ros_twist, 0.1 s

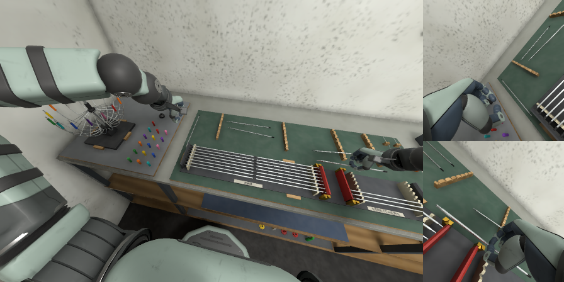R 483 -445 80, -12 13 -98, 98 -13 -13, 0, tips 15 32 90, 16 44 92, 6 36 59, -8 34 53. L 474 209 204, 0 0 -100, -100 0 0, 2, tips 14 -29 91, 15 -51 92, 5 -37 62, -8 -34 55. Base. Head 12 52. Camera 127 14 556, 60 13 -79, 21 -98 0

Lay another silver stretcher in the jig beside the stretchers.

right_twist: {linear: {x: -0.109, y: -0.178, z: 0.000}, angular: {x: 0.00, y: 0.00, z: 0.00}}
right_gripper: {position: 0.000}
right_thumb: {thumb_x: 0.000, thumb_y: 0.000, thumb_z: 0.000}
right_index: {index_x: 0.000, index_y: 0.000, index_z: 0.000}
right_middle: {middle_x: 0.000, middle_y: 0.000, middle_z: 0.000}
right_ring: {ring_x: 0.000, ring_y: 0.000, ring_z: 0.000}
left_twist: {linear: {x: 0.000, y: 0.000, z: 0.000}, angular: {x: 0.00, y: 0.00, z: 0.00}}
left_gripper: {position: 0.002}
left_thumb: {thumb_x: 0.000, thumb_y: 0.000, thumb_z: 0.000}
left_index: {index_x: 0.000, index_y: 0.000, index_z: 0.000}
left_middle: {middle_x: 0.000, middle_y: 0.000, middle_z: 0.000}
left_ring: {ring_x: 0.000, ring_y: 0.000, ring_z: 0.000}
cmd_vel: {linear: {x: 0.000, y: 0.000}, angular: {z: 0.00}}
head: {pan: 0.00, tilt: 0.00}
